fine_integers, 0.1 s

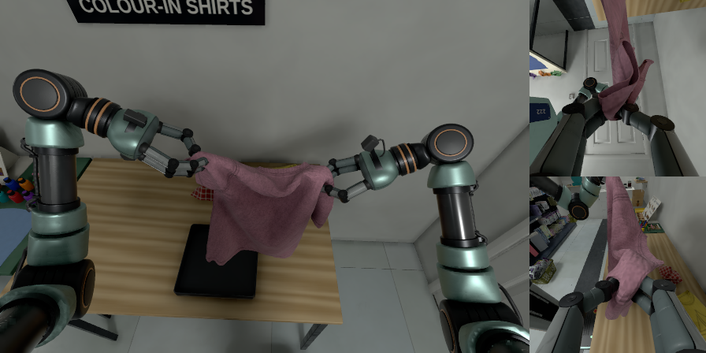R 470 -123 1282, -3 88 -48, 100 2 -1, 0, tips 0 -3 141, 12 7 145, -12 6 144. L 455 118 1378, -9 -86 -50, 98 -16 10, 0, tips 0 2 141, 12 -6 145, -12 -6 145. Base. Head 0 49. Camera 132 0 1703, 66 0 -75, 0 -100 0
47000,-12335,128250,-15462,-15747,-9063,0,0,-332,14100,1152,745,14494,-1151,643,14431,45510,11817,137794,17462,14061,-9071,0,0,195,14137,1152,-550,14502,-1152,-616,14510,0,0,0,-14,8513

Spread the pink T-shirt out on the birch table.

46515,-13299,130375,-15869,-15881,-8917,0,0,1263,13169,1151,-919,13659,-1151,-775,13698,45581,12335,137049,17387,14573,-8963,0,0,-1502,13042,1151,1068,13643,-1152,1074,13612,2,-3,3,-14,8519
